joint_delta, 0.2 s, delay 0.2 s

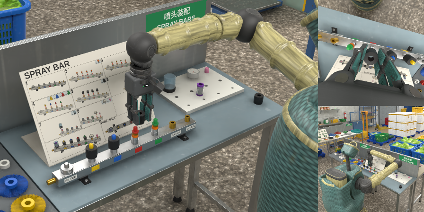R joints 100 18 97 107 -78 -97 -78, 604 124 155, 1 -1 -100, 20 98 -1, 30. Torso joints 506. Base. Camera -344 1092 1050, 56 -63 -54, -72 -69 4

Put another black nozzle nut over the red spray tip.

R494494494499492511468490 B500500500
